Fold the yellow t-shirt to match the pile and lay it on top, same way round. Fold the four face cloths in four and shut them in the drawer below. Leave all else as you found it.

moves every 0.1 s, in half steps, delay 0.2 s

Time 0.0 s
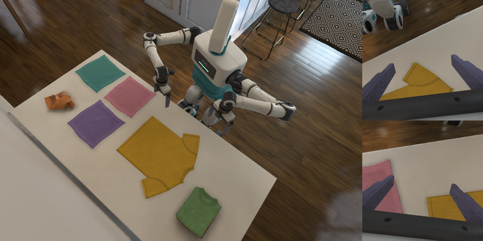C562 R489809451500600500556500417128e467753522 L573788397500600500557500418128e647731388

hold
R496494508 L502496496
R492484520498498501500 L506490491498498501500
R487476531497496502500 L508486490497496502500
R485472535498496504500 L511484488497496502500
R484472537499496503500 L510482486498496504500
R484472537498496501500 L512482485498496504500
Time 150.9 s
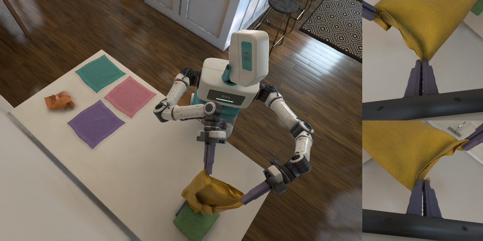C562 R541723305492541409549422461004e494744389 L573723279419535453552579469003e666737364

R504468507501502504500 L504468507
R504468507499502503500 L505468504499498498500
R504468507499504503500 L504468507
R506468508499504506500e512464507 L506468508497498499500
R507468507499502506500e508458512 L506468505
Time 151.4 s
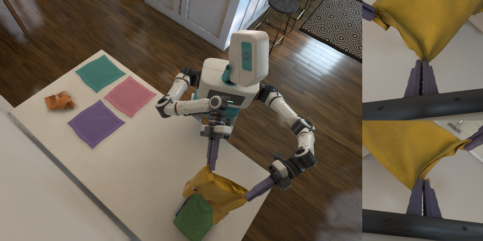C562 R542714307489541409550423460004e497735390 L575714281420535451553578468003e665732365

R506468505499502503500e511464509 L506468505
R504470507499502503500 L504468507499500498500
R504468507501504504500 L504466507497498499500
R504466507501504504500 L504468507
R507468507501502504500 L507468507499498498500
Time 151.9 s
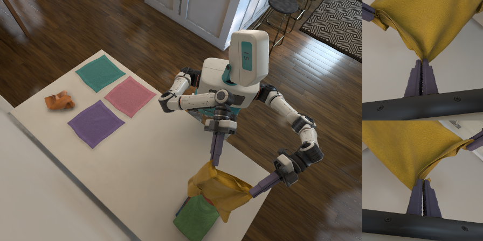C562 R544704309484540410552426458004e501726392 L576704283421534449554577467003e663727367

R504470507498502504500 L506468505
R504470507498502504500 L504470507497498499500
R502482503499502503500 L502482503
hold
hold
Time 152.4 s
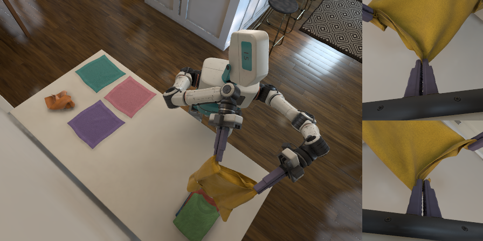C562 R545697311481539410553427458004e505720394 L578697284422534448555576467003e661723368

L500500500
hold
hold
hold
hold
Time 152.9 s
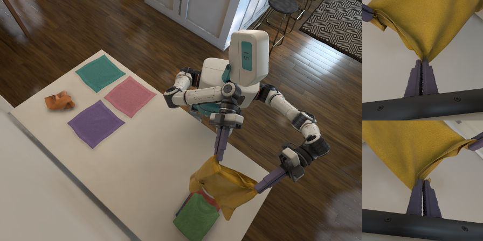C562 R545697310481539410553427458004e505720394 L578697284422534448555576467003e661723368

hold
hold
hold
hold
hold
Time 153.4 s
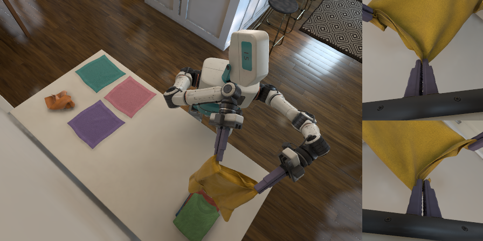C562 R545697310481539410553427458004e505720394 L578697284422534448555576467003e661723368

hold
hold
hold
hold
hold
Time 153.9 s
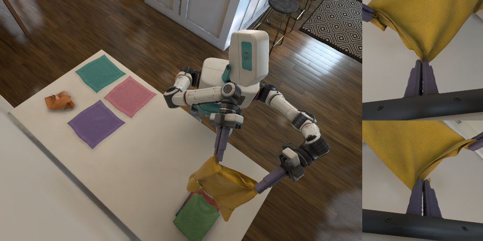C562 R545697310481539410553427458004e505720394 L578697284422534448555576467003e661723368

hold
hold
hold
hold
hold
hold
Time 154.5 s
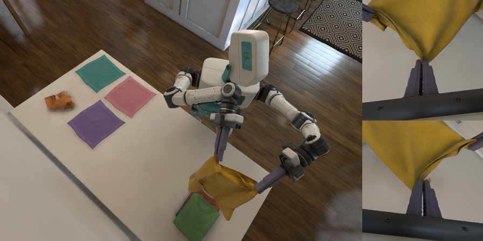C562 R545697310481539410553427458004e505720394 L578697284422534448555576467003e661723368

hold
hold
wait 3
B499500498
B496500489
B492500475
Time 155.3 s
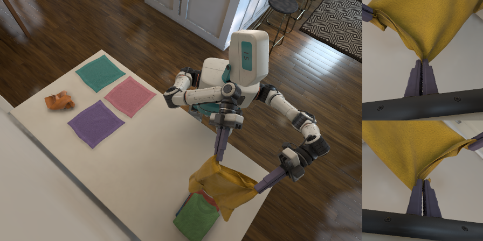C562 R545698310481539410553427457004e505720394 L577697284421534448555577467003e661723368

R498498504 L495498503 B487500460
R495498503 B482501448
L497498502 B478501439
R499498503 L498498501500500500500 B477502433
B476502430
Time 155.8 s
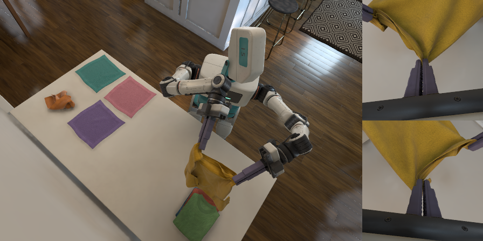C562 R520697330465539415544427448004e498720416 L547697298413534464548577457003e647722365

R500500500502502499500 B476502430
R501500502 B477501434
B480501440
L502500499 B483501450
B487501462
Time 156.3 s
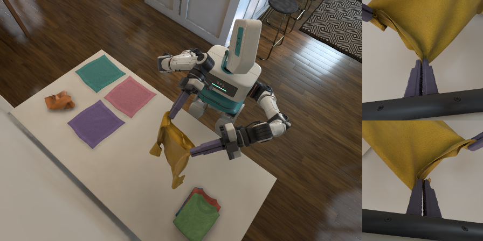C562 R494697363444539427529427439004e494720453 L512697325407534487536576446003e625722365

R502500496 L503500498 B492500476
R502500496 L505500497
R502502496 L504502495
L502502496
hold
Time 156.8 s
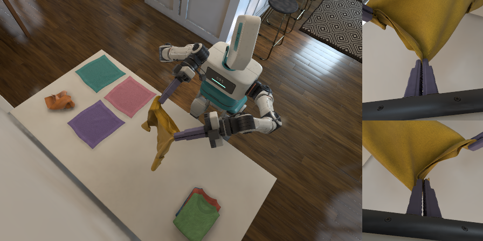C562 R490698371440539430526427437004e495720464 L505698332406534492533577445003e619722366

hold
hold
hold
hold
hold
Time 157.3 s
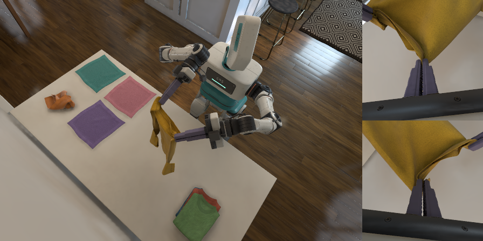C562 R490697371440539430526427437004e495720463 L505697332406534492533577444003e619722366

hold
hold
hold
hold
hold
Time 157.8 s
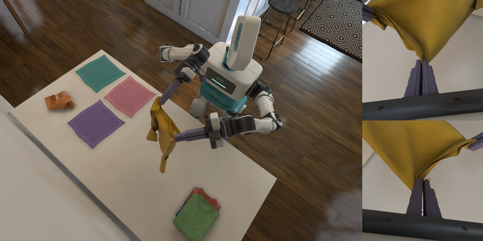C562 R490697371440539430526427437004e495720463 L505697332406534492533577444003e619722366

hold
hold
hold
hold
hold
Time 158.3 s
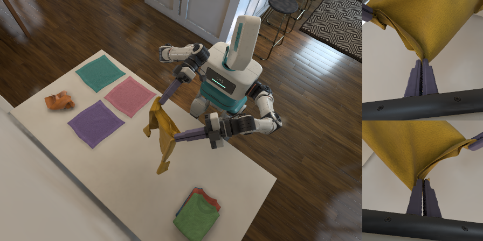C562 R490697371440539430526427437004e495720463 L505697332406534492533577444003e619722366

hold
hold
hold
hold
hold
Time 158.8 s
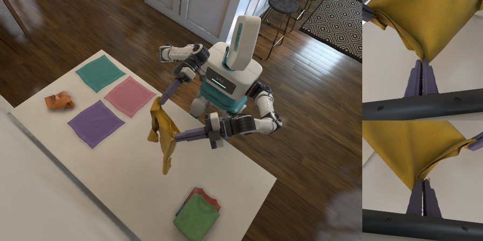C562 R490697371440539430526427437004e495720463 L505697332406534492533577444003e619722366

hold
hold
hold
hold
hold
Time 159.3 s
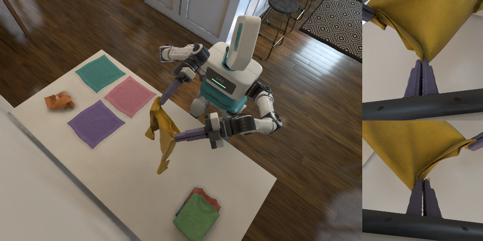C562 R490697371440539430526427437004e495720463 L505697332406534492533577444003e619722366

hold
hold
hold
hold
R489506488500494500500 L498506494500496500500
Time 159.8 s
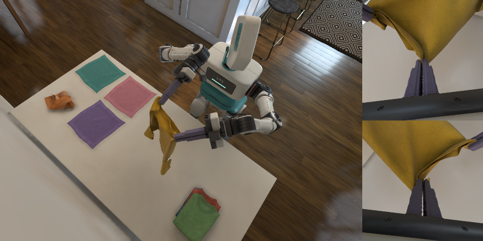C562 R490697371440539430526427437004e495720463 L505697332406534492533577444003e619722366

R480510477500488500500 L494510487499492498500
R475514474500486500500 L492512484497490499500
R475512474500486500500 L493512486497488499500
R476512472501486502500 L495512486499488498500
R478512471501486502500 L495512486499490498500
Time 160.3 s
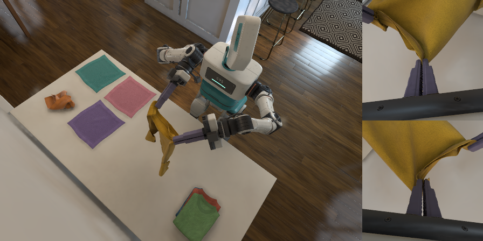C562 R485700366447539425532427439004e491724464 L504700329407535485537576446003e620723366

R476512472498486501500 L493512486497490499500
R475512474498484501500 L494514485497490499500
R478512474500484500500 L494512485499490498500
R478512474500486500500 L494512485499490498500
R476512472498486501500 L494512485499488498500
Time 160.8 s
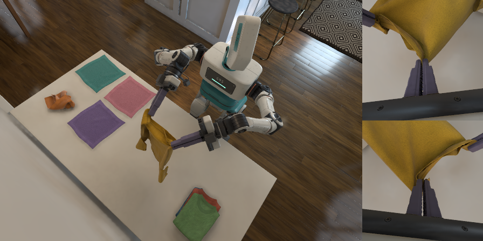C562 R478704358458539418540427444004e488728465 L502703325410536475543574449003e620723366

R476512472498486501500 L494512485499488498500
R478512474501486502500 L494512487497490499500
R478510474501486502500 L494512487497490499500
R476512472498486501500 L494512485499490498500
R476514472498486501500 L494512485499490498500
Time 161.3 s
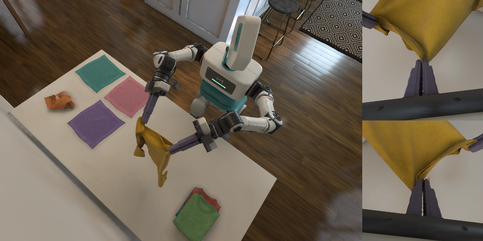C562 R471707350470539413549428451004e487731464 L500707321414536465550573453003e619722366

R480514475500486500500 L493516486499488498500
R484514477500486500500 L495518489499490498500
R486518483 L496520491499494498500
R488524489 L494524492
R492528491499500503500 L494528492
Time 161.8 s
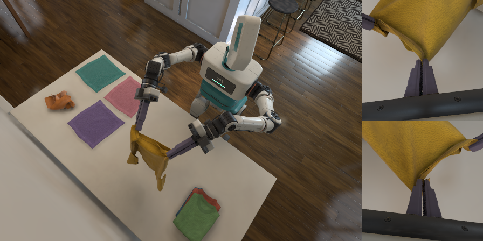C562 R466711344480539410553428456004e489733461 L499711318417537458554572456003e618722366

R494530495 L496530493
R498530497 L499530498
R501530502 L501530502
R506530508502498499500 L506530505
R509530513e484530508 L511530512502502499500
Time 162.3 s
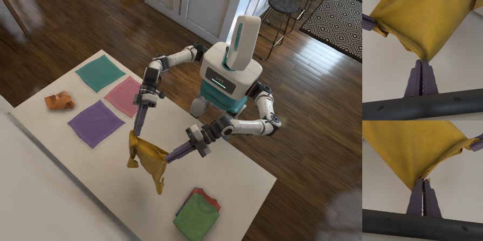C562 R465719343479539410554428457004e485739463 L498719316417537458554572456003e620726364

R514530517502496499500 L514530517
R517528518502496499500 L515530519503502498500
R516530520 L516530520503504498500
R517532522503498498500 L517530522
R517530522503496498500 L519532524502502499500
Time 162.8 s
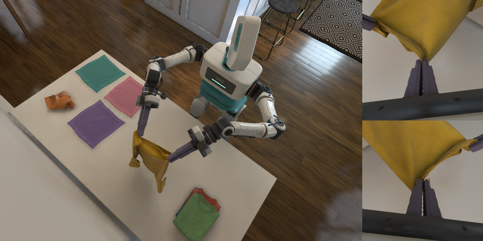C562 R469728347481540410554428457004e480747467 L502728321417538460554572457003e627729362

R519530524502496496500 L519532524503504498500
R519532524502496496500 L519532524e529502497
R519532524503496498500 L519530524503502498500e529504497
R519532524503496498500 L519530524504502499500e528510495
R520532523502496496500 L519534524504504499500
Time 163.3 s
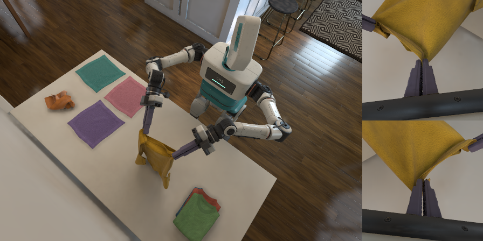C562 R475737355486543411554428457004e476754473 L507737328416540463554573457003e635731360

R520534523502494496500 L519534524503504498500
R519532524502494496500 L519532524503504498500
R519530524502496496500 L519532524
R519532524503496498500 L520532523502502499500
R519532524503496498500 L520532525504504499500
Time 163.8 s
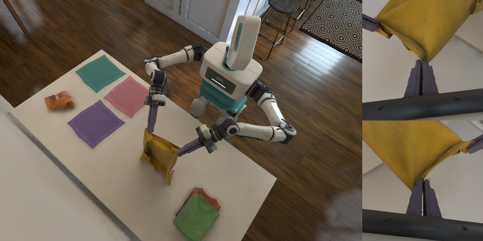C562 R480746361491545411553426458004e473760479 L513746335415542466553573457003e642735359

R519532524502496496500 L520532525504504499500
R520532523502496496500 L519534524
R521534524502496496500 L519534524503502498500
R520534525503494498500 L520534525503504498500
R520534525503492498500 L521534527503506498500
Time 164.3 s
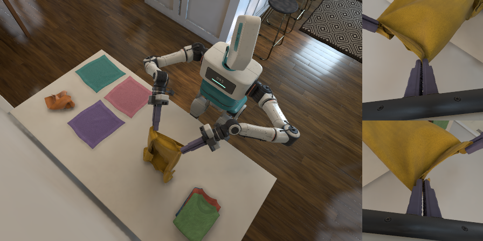C562 R485755367495546412552426458004e471766486 L517755341415543469552574458003e649739359

R521536527504494495500 L521536527504504499500
R522536526504494495500 L520536525506504498500
R522536526505494497500 L520536525505504497500
R520538525505494497500 L522538526503504498500
R520538525504494495500 L521538527503506498500
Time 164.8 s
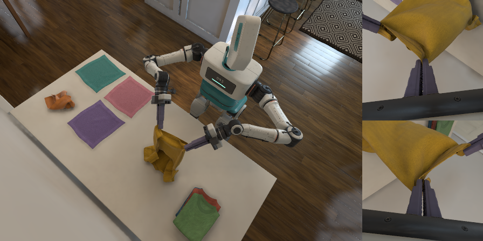C562 R491765375502550413552425458004e469771493 L524765349414545475552575459003e655744359

R521536527504492495500 L521536527503506498500e523508506
R521536527502492496500 L521536527503504498500
R521536527502494496500 L521536527504504499500
R522536526504494495500 L521538527506504498500
R522536526505494497500 L521536524503504498500
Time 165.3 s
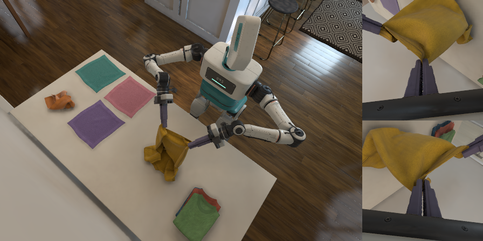C562 R496774382509551415551424460004e469776501 L529775355414547480551576459003e662748360

R521536527505494497500 L521538527503504498500
R520538525504494495500 L521536527503504498500
R521538524504492495500 L521536527506506498500
R520534525503492498500 L519534524
R511520517502496499500 L513522515502502499500
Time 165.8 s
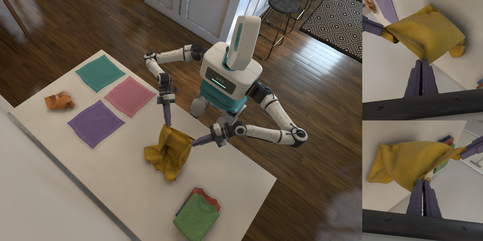C562 R502785389516554417550423460004e469780509 L535785362414549485550577460003e668752362

hold
hold
hold
hold
hold
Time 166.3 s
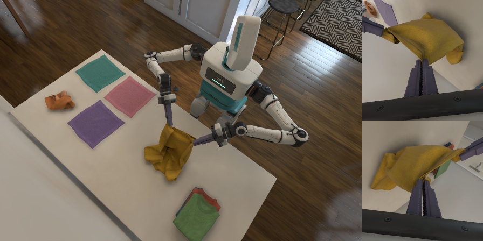C562 R504787391518555418550423460004e470781511 L537787364414549486550577460003e669753363

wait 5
R510514510502498499500 L508514512502502499500
R517528522503496498500 L517528522502506496500
R521532527503496498500 L522534526504506495500
R521532527504494499500 L522532526504506495500
R521534527506494498500 L522532526504508495500
R521534527505494497500 L521534527504508495500
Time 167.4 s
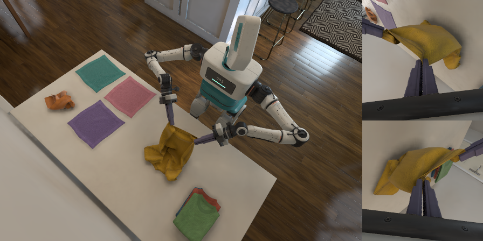C562 R508794396521556420551424459004e470782516 L541794369415552491551576459003e673755364

R521532527503494498500 L521534527504506495500
R521532527504494499500 L522532526504506495500
R522532526506494498500 L522532526505506497500
R521534527506496498500 L521532527507506496500
R521532527503494498500 L521532527504508495500
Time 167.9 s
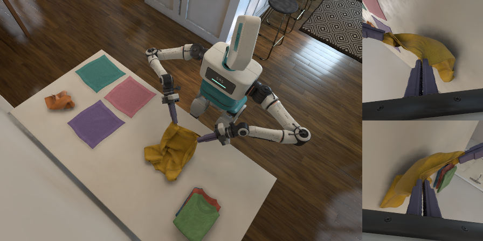C562 R513802403526559423551425459004e472784523 L546802376417555498551575459003e677757367

R521532527503494498500 L521532527504508495500
R521532527504494499500 L521532524504506495500
R520532525504496499500 L521532524504506495500
R520532525505496497500 L520530525504506495500
R520530525506494498500 L520530525504506495500
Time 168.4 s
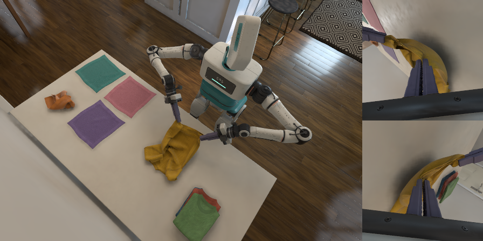C562 R519811410530562427552425458004e473784529 L552811383419559505552575458003e681759369

R517526522504494499500 L519528521504506495500e507498503
R516524520504496499500 L518524519504506495500e504496502
R513522520504496499500 L515520519503506493500
R512520518504494499500 L515520519503506493500
R512520518504494499500 L515520519504506495500
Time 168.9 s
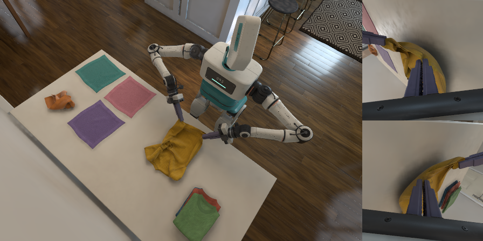C562 R524819417535564432553426457004e474784533 L558819390423563512553574458003e682759370

R512520518506496498500 L514520517502506496500
R514520517504496499500 L514520517501506494500
R515520519504496499500 L516520516503504493500
R515520519504496499500 L516520516504504495500
R514518517504496499500 L515520519504506495500
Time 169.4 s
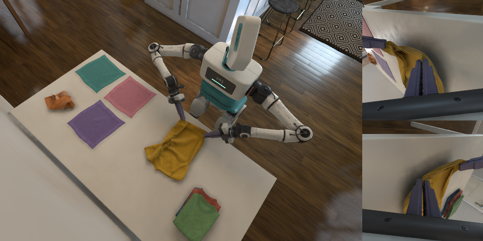C562 R527824421538567436554428457004e475784535 L561824394426566517554572456003e683760371

R512520518504494499500 L514520517503506493500
R511520517506494501500 L513518515501506494500
R507512510504498499500 L510512510
L505504504502500499500
L500500500
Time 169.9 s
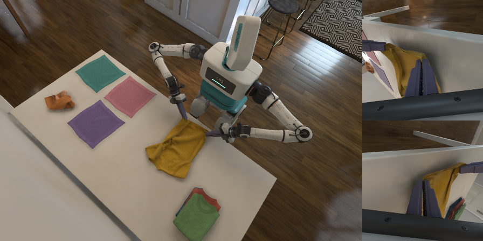C562 R531829426541569440555429456004e476785536 L565829399430568522555571455003e683761371

hold
hold
hold
R498498501497500499518
R497498502495500496500
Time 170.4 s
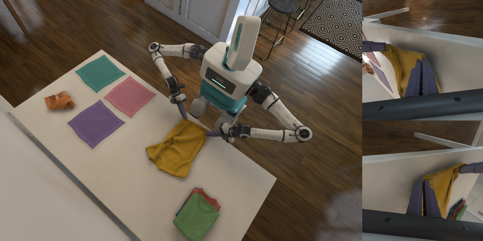C562 R531829426541569441555429455004e476785536 L565829399431568523555571456003e683761371

R496498505495498496500
R495496506497498495520
R491496511498500497500
R487496516
R485494520
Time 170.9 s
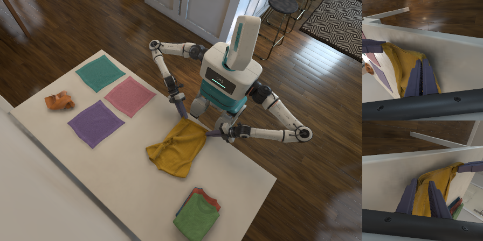C562 R529829428544566438553426458026e476781541 L565829399431568523555571456003e683761371

R483494521
R481494522
R481492522
R484490518
R486486512501500502540
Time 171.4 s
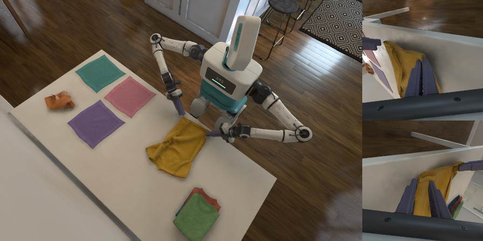C562 R525827434543566438553426458026e478773548 L565829399431568523555571456003e683761371

R489480502504500507540
R493474493510500510540
R497468488512500514540
R498464482510500515540
R498464479510500515523
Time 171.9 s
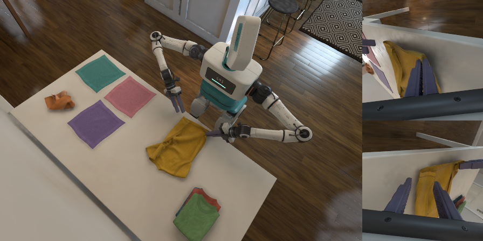C562 R522820434538572442558433454066e476773545 L565829399431568523555571456003e683761371

R498464479510500515500
R499464481510502515500
R499464481510502515500
R498464479510500515500
R501464480512500514500
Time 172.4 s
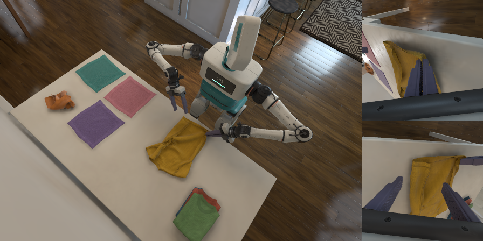C562 R522810429527582449566446448089e470778526 L565829399431568523555571456003e683761371

R501462480512500514500
R499462481510500515500
R499464481510500515500
R499464481510500515500
R499464481510500515500
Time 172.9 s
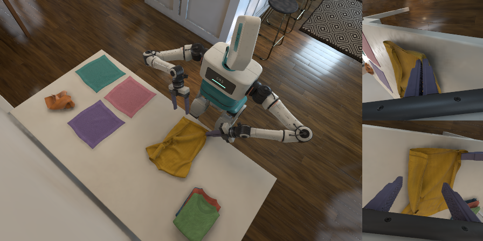C562 R521800423515590459572462443089e468773502 L565829399431568523555571456003e683761371

R501462480510500515500e506444438
R501462480510500515500e507434447
R499464481510502515500e512430453 Le500500500
R499464481510502515500e515428458
R499464481509500513500e516432467
